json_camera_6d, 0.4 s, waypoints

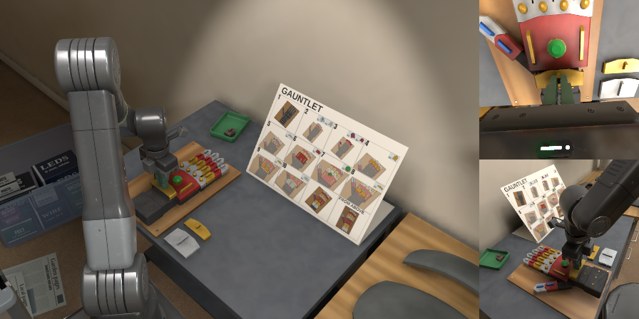R -219 69 1363, 1 73 68, 74 46 -50, 5. Base. Camera 1057, 0 -73 -69
{"arm": {"position": [-0.219, 0.069, 1.363], "rotation": [0.675, -0.509, 0.534, 0.738, 0.455, -0.499], "gripper": 0.005}, "base": [0.000, 0.000, 0.000]}

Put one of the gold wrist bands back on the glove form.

{"arm": {"position": [-0.220, 0.076, 1.370], "rotation": [0.675, -0.509, 0.534, 0.738, 0.455, -0.499], "gripper": 0.000}, "base": [0.000, 0.000, -0.001]}
